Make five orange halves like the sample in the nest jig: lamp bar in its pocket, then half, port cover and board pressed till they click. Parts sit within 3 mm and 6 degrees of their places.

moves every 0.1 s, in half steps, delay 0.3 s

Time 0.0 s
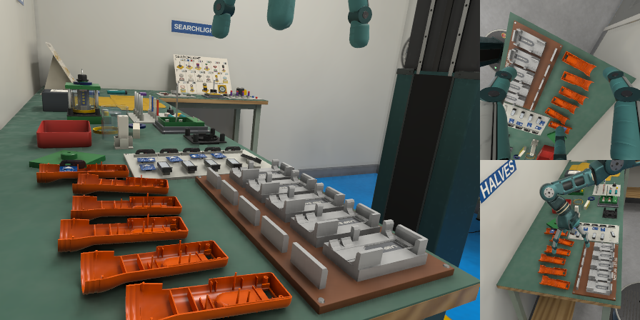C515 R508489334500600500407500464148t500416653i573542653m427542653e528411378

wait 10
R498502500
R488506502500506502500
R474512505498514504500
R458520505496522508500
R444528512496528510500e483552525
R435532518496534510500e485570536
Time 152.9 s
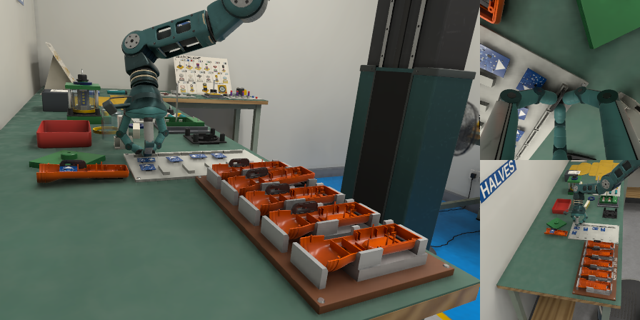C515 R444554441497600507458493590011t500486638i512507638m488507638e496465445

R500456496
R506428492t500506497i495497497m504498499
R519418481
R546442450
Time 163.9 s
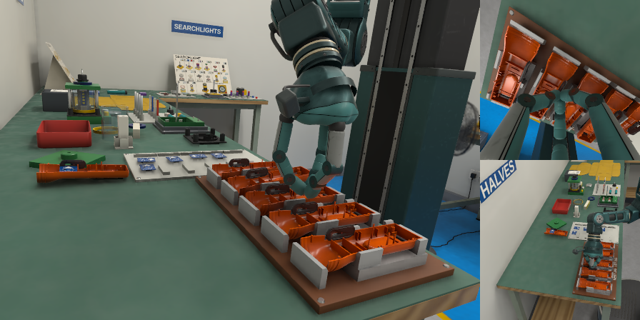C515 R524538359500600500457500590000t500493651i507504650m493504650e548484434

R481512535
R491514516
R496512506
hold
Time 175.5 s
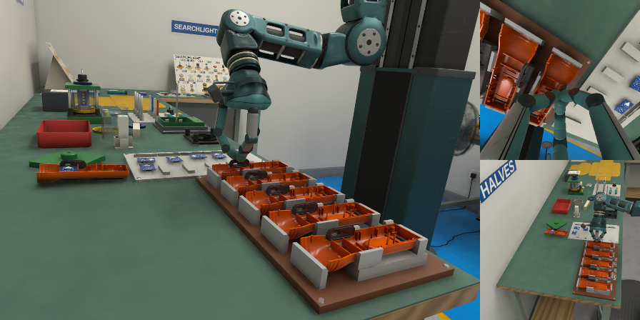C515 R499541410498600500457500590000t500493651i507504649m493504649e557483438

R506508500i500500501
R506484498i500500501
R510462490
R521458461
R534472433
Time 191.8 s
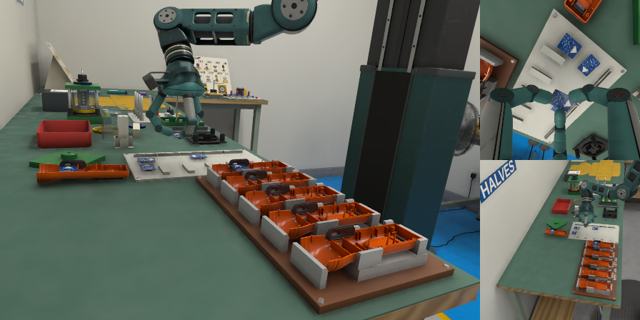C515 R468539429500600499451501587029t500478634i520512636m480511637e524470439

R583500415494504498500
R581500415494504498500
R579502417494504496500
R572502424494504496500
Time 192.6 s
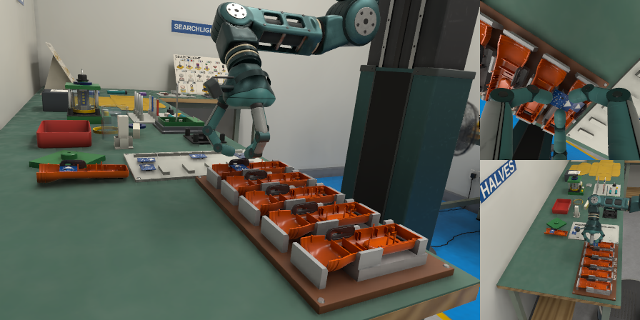C515 R503539392504600493456508589029t500478634i520512636m480511637e553474438

R500502498
hold
hold
hold
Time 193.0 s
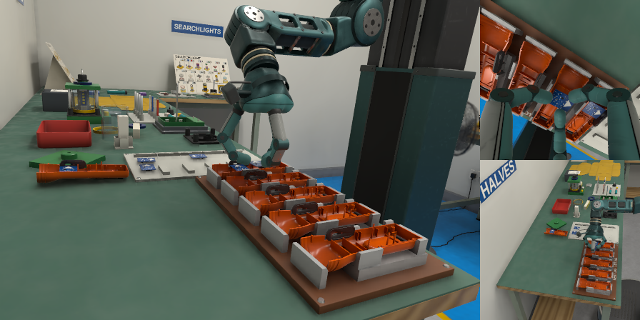C515 R508540387504600491457510590029t500478634i520512636m480511637e555474440

hold
R498512500
R498524500
R500526500
R502520500
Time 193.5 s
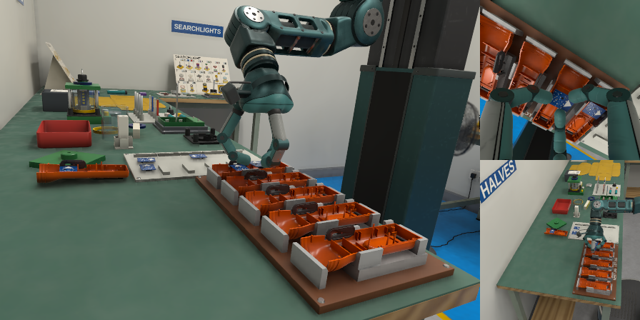C515 R508540387504599491457510590029t500478634i520512636m480511637e555474440

R504514502
R506510502498498500500
R504508502
R502508502
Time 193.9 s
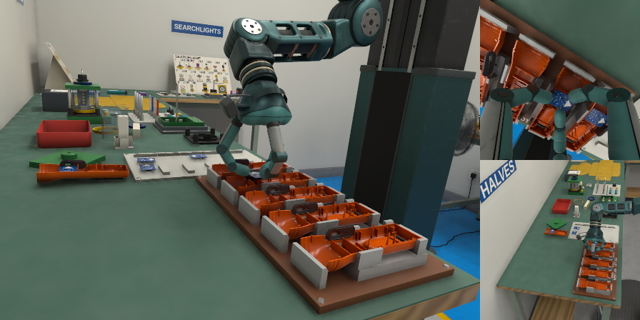C515 R508545387504600491457510590029t500478634i520512636m480511637e554474439

hold
R500502500
hold
hold
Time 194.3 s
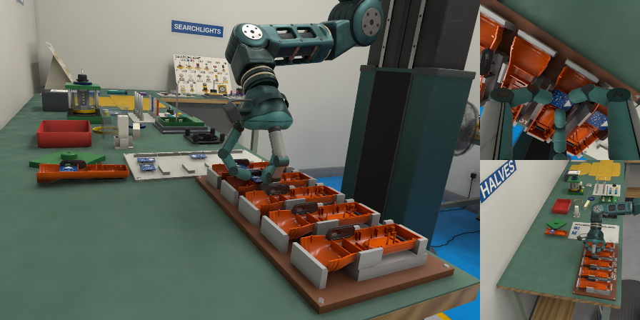C515 R509547387504599490456511589029t500478634i521512636m481511636e554474439

hold
Rt500499501m503498498
Rt500498501i499499499m500500499
Rt500496502i501501500m497501500
Ri502501500m497502500
Ri502501501m496502501
Rt500498501
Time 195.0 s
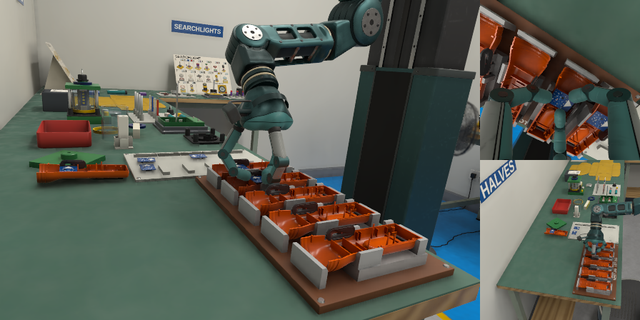C515 R509547387504599490456511589030t500477635i521512636m480511636e554474439

R500488500t500498501m497502501
R500470500t500498501
R489460518500486504500m499501500
R474464547502466508500m501500500
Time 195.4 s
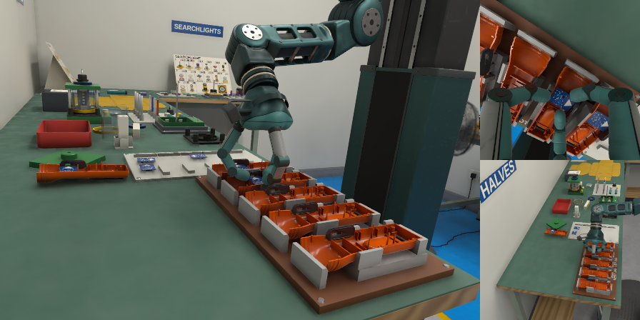C515 R509547387504599490456511589035t500474636i522513637m478513636e554474439

R458476571503448516500
R451488586505438524500t500501500
R451492590507434532500
R455490586509436540500
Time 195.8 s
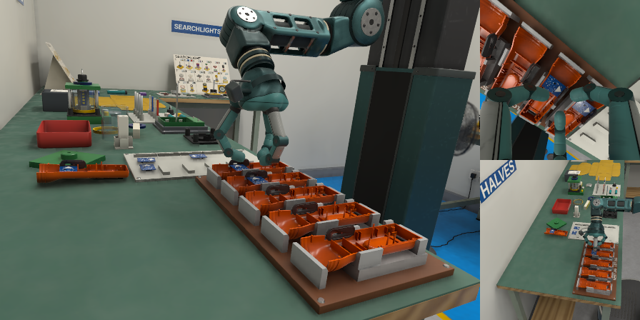C515 R505539394501600491442508581037t500473637i523513637m476514637e555474439

R459490583513438542500
R457490585519440541500
R451494588527438535500
R447500592533436523500
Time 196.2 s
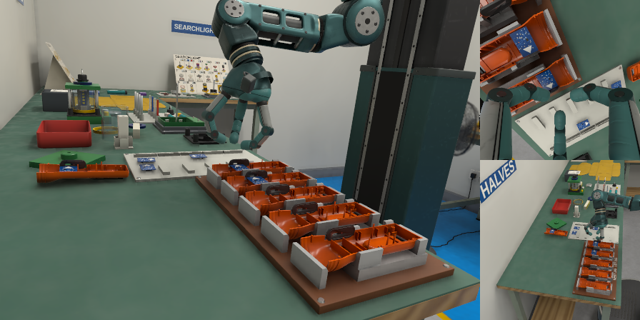C515 R495537412480598491412486546036t500474637i523513637m477513637e555474438

R445504594534434509500
R445510592536436497500
R454518574528448487500
R470526547517468479500
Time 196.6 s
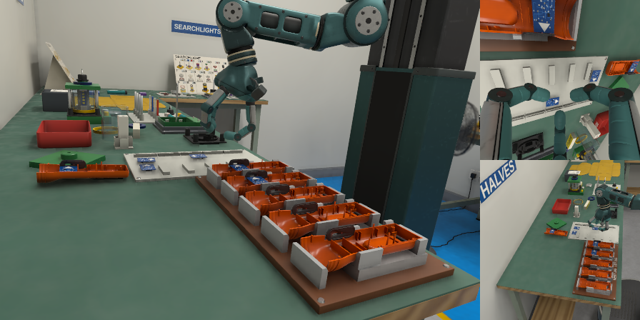C515 R485536429463593495407463505036t500474637i523513637m477513637e556474437

R485530523509484480500
R494526508503494484500
R498518502502498490500
hold
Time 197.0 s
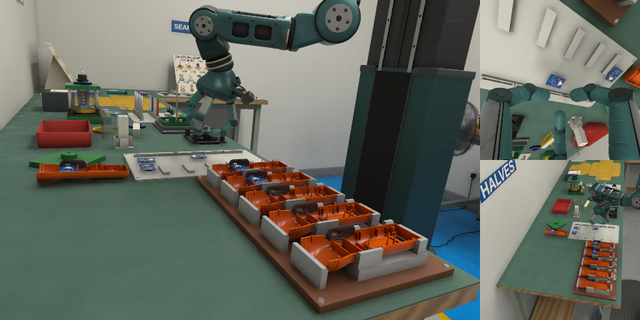C515 R477540444472596499410473465036t500474637i523513637m477513637e543474437

hold
R500504498500500498500t500499500
R498524498499500484500t500498500i502501500m499501500
R494544498501500470500
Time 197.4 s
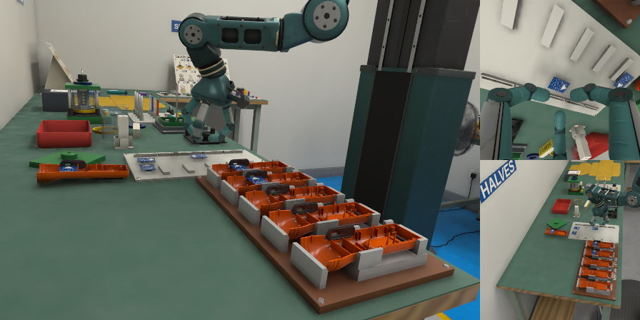C515 R476544445480598500410481461036t500474637i523513637m477513637e537473437

R494546500501498470500
R496538500499498478500
R500526500
R504514500
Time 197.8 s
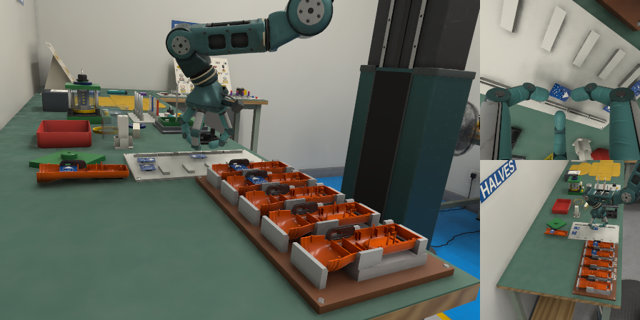C515 R476550445494600500408494461039t500472637i524514637m476514637e528471437

hold
hold
hold
hold
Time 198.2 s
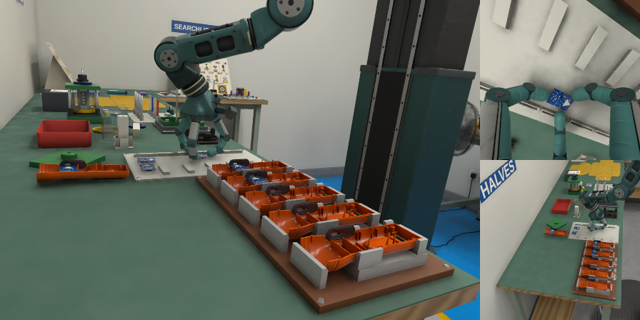C515 R475554445500600500408500461039t500472637i524514637m476514636e519468437

Rt500506500i495497500m504498501
R500502500
Rm504498501
Rt500499499i499499499m500500501
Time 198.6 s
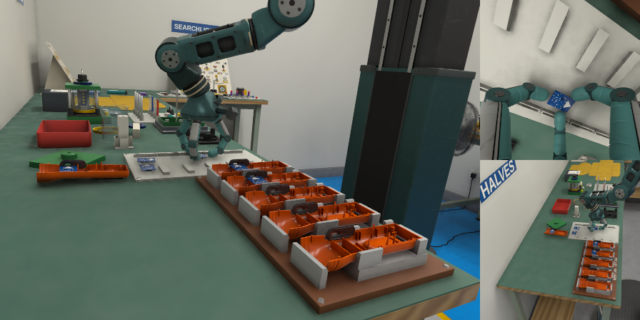C515 R476555445500600500408500461039t500472637i524514637m477513636e519468437

Rt500500498i497498497m503498498
Rt500502498i495497497m504498498
R500492500500500504500m504498498
R502476500500500512500
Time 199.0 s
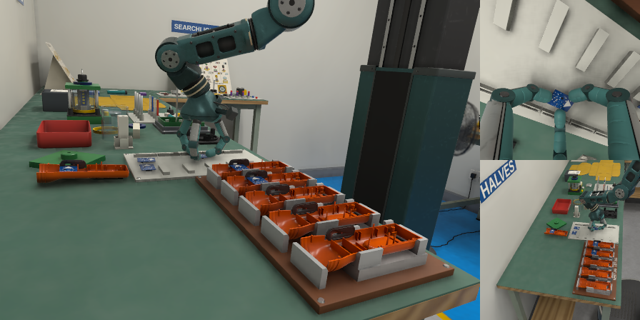C515 R476555445500600500408500461030t500477637i521512637m480512636e519468437

R504456500501500522500
R504438500501500532500
R512430488497506540500
R525428465491518544500
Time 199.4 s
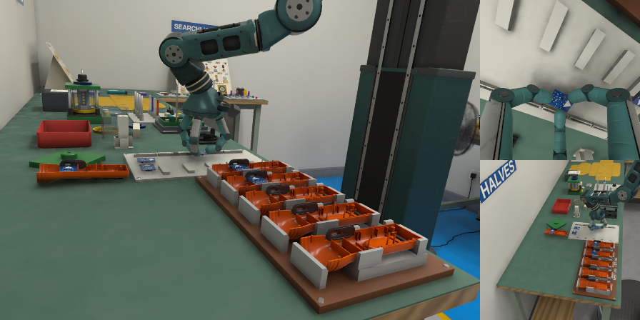C515 R476551445494600500408494461029t500478635i520512636m480512636e523470437

R538438439483534539500
R547466414473546521500
R555490398464552501500
R557504392464556487500
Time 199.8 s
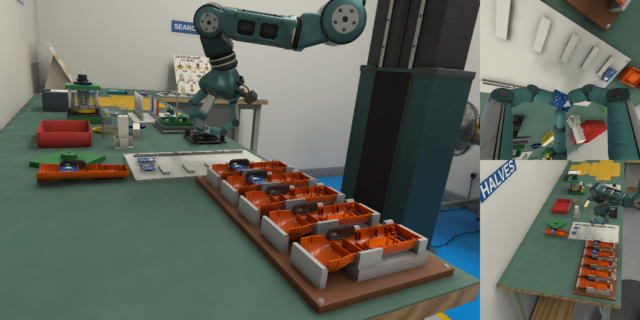C515 R479536440466594499411467470029t500478635i520512636m480512636e545474437

R555508392467558473500
R553512394473558461500
R553514394481556455500
R553516392488558452500
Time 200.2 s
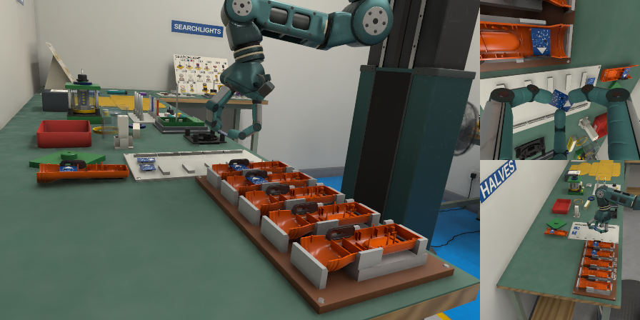C515 R490534419464593492407466514029t500478635i520512636m480512636e559473438

R553514392495560456500
R555512392499562462500
R555508396499560472500
R553504404497556484500
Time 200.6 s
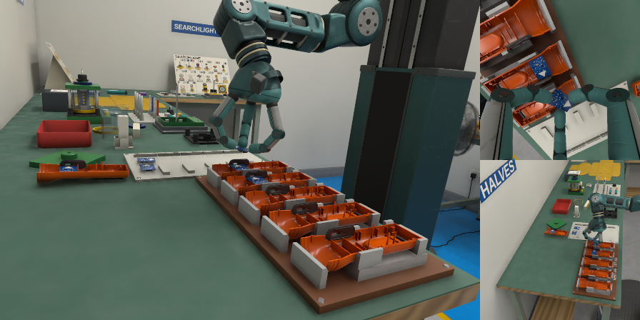C515 R502537396491599491417497555029t500478635i520512636m480512636e553474438

R545502420498548492500
R530506447496532496500
R515508469496518496500
R506506488
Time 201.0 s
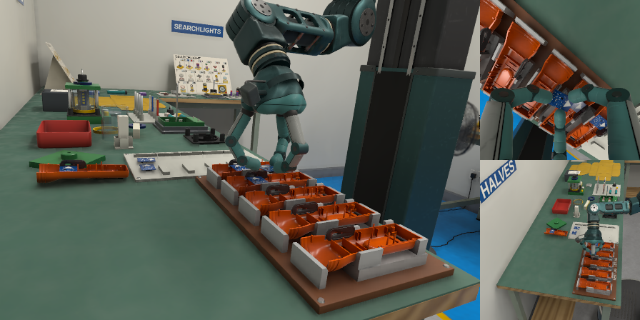C515 R513539375504600492447508584029t500478635i520512636m480512636e551474438

hold
hold
hold
R500512500500502500500
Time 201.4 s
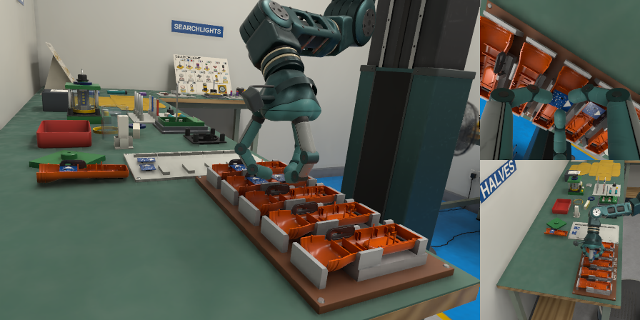C515 R516540370505599491457511590029t500478635i520512636m480512636e551474438

R500524500
R500526500500502500500
R500522500
R504516502
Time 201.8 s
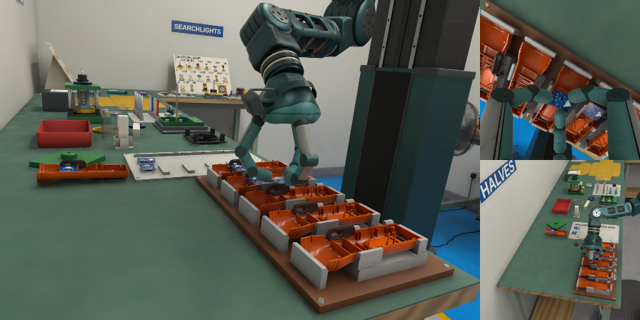C515 R516541370505599490458511590029t500478635i520512636m480512636e551474438

R506510504
R504508502
R502508500
hold
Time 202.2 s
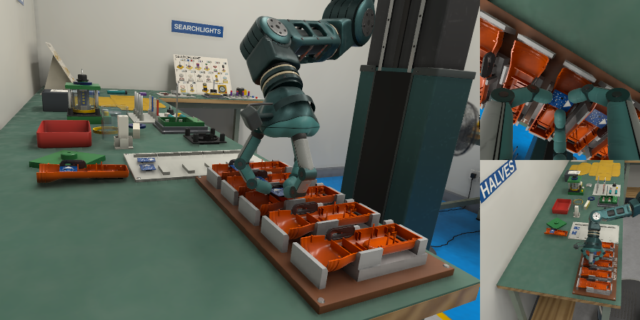C515 R516546370505599490458511590029t500478635i520512636m480512636e551474438

R500502502
hold
hold
Ri497498498m503499498
R500500500t500501500i499499500m501500500
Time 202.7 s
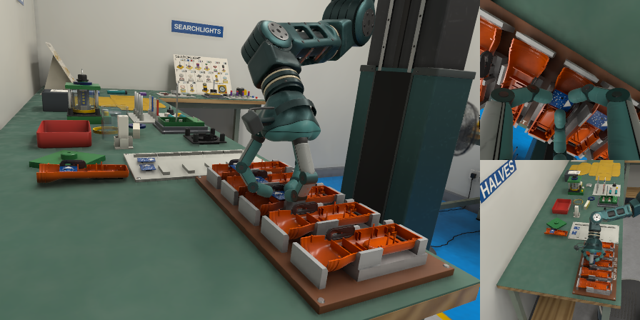C515 R517547370505599490458511590029t500478635i520512636m480511636e551474438

Rt500499500i501500500m499500500
Rt500498500i501501500m499501500
Rt500497500i502501500m498501500
Ri502501500m498501500
Rm498501500
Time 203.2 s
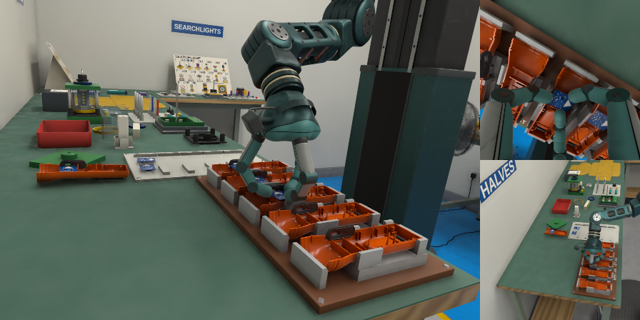C515 R517547370505599490458511590029t500478635i520512637m480512636e551474438

Rm498501500
R500496500
R500478502
R494462506500504500500
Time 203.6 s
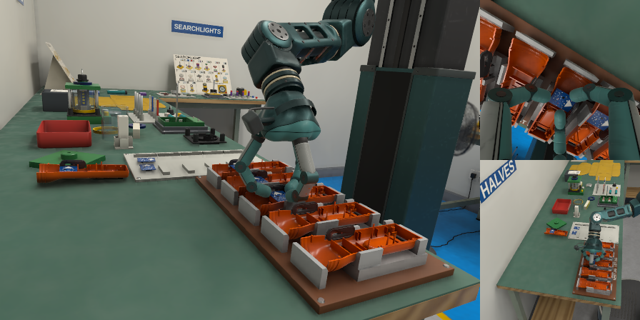C515 R517547370505599490458511590033t500475635i522513637m479512636e551474438

R467460527502522500500
R438470550504542498500t500499501
R414484569506558496500
R405496579508566496500
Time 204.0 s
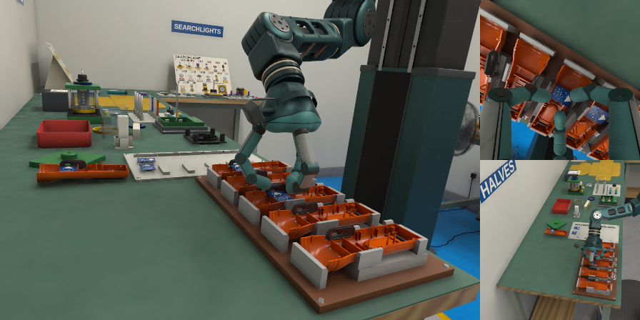C515 R516543371505599490459511591035t500475635i523513637m477513636e552474439

R401500583508570498500
R399500583508570500500
R399500585508570500500
R399500583508570500500
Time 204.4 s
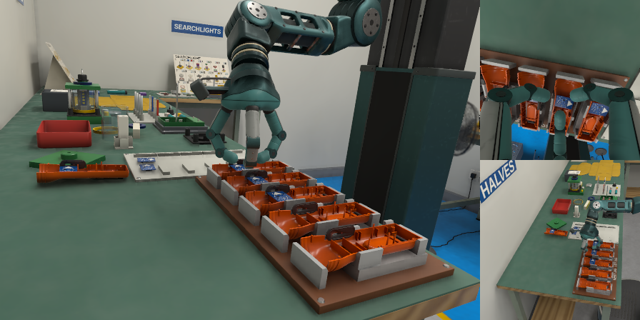C515 R500539384504600492497508600036t500474636i523513637m477513636e554474439

R397502583508570500500
R395500583506570502500
R397500585506570502500
R399502583506570502500
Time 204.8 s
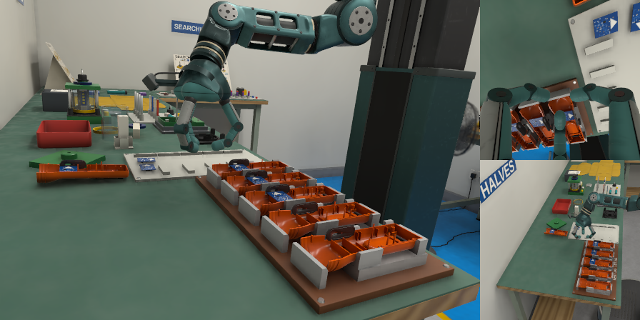C515 R479539402503600495547503588036t500474636i523513637m477513636e549474437

R412508571506560502500
R430514556506548502500
R457520533504530502500
R482522513
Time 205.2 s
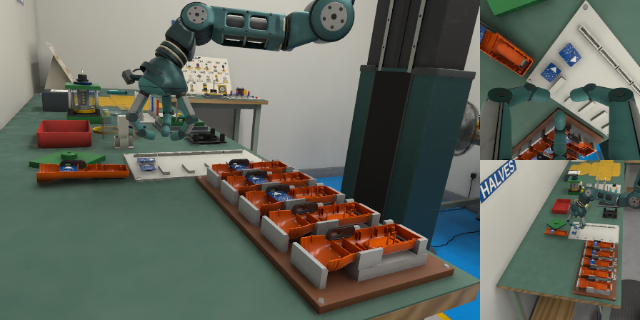C515 R457539421501600498585500553036t500474636i523513637m477513636e537473436

R498516502502502502500
hold
hold
hold
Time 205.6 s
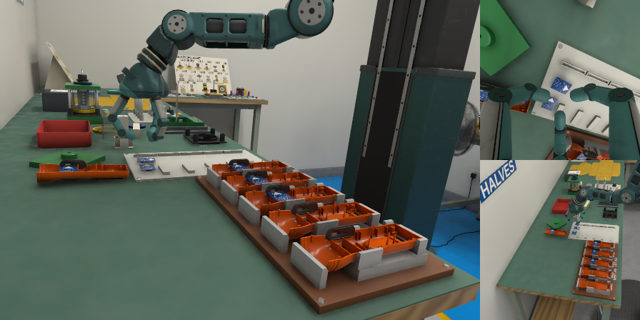C515 R448543429501600499595499532036t500474636i523513637m477513636e529471436

R498524500t500498500i502501500m498501500
R500548500
R500550500t500498500
R500538500
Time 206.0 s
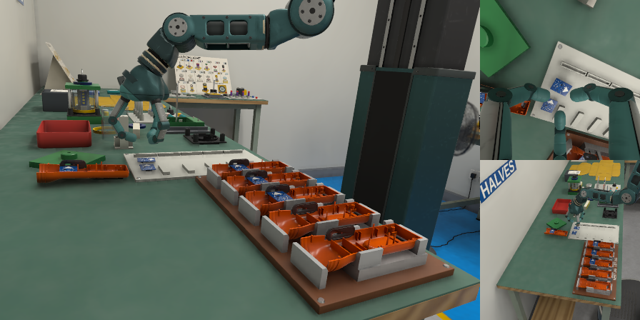C515 R448544429500600500595500532036t500474636i523513637m477513636e529471436

R500524500
R502514500
R502506500
R500502500
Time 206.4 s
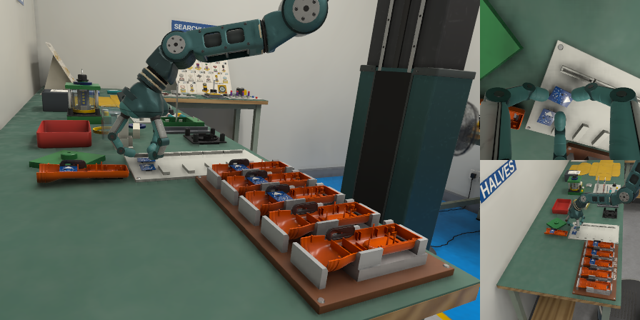C515 R447553429500600500595500532040t500472636i524514637m475514636e525471436

hold
hold
Rt500506500i495497500m504498500
hold
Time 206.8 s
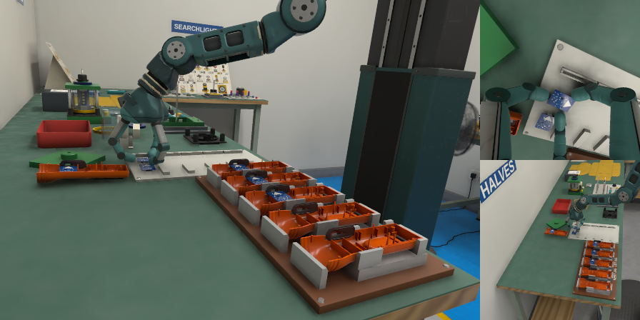C515 R448555429500600500595500532040t500472636i524514637m475514636e525470436

Rm504498500
Rt500503500i496498499m504498500
Rt500498500i499499499m501500500
Rt500500499i496498498m503498499
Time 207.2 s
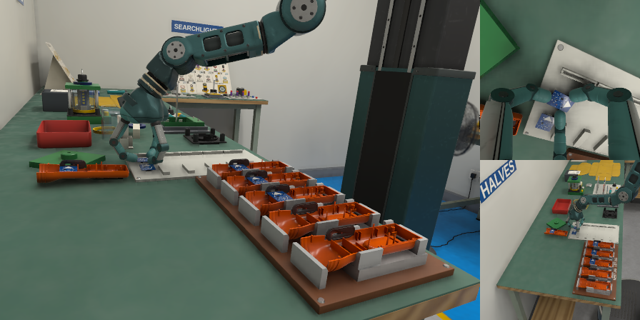C515 R448555429500600500595500532031t500477636i521512637m478513636e525470436

Rt500501498i496497497m504498497
hold
Rt500501499
hold
R500490500
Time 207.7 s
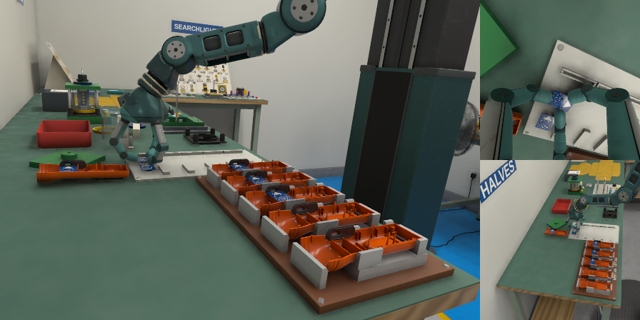C515 R448555429500600500595500532029t500478635i519511636m479512636e525470436

R500472500
R502448498500498500500
R506424496500496500500
R525428475498484500500
R556458444498464498500
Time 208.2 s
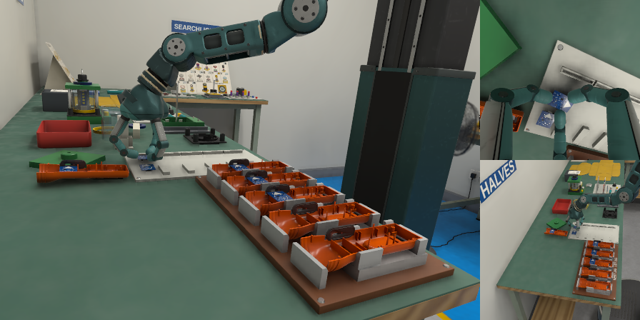C515 R448552429500600500595500532029t500478635i519511636m479512636e526471436

R579486421498450498500
R587496413496446498500
R589500411496444498500
R589502411494442498500
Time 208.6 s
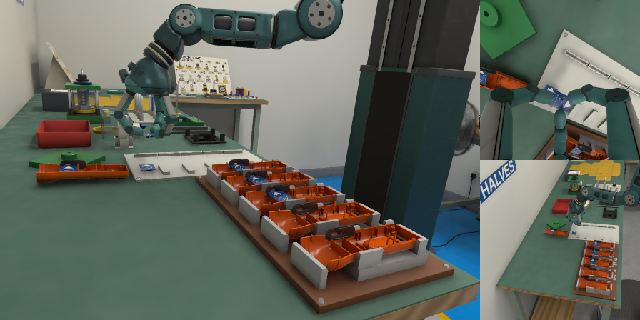C515 R454539423500600499590500544029t500478635i519511636m479512636e535473436

R589502413494444500500
R587502415494444500500
R589502413494444498500
R587500413494444500500
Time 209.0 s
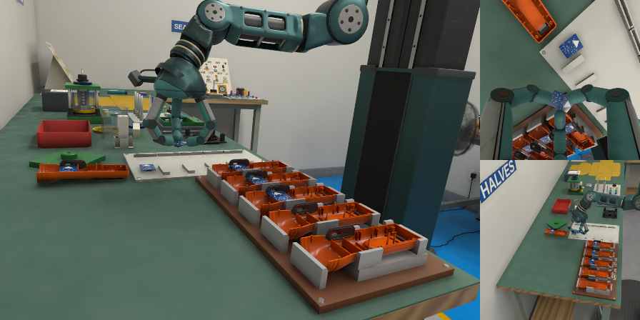C515 R472539404501600498564501577029t500478635i519511636m479512636e547474436

R587500413494444500500
R587502411494444500500
R587502411494444500500
R587500411494444500500
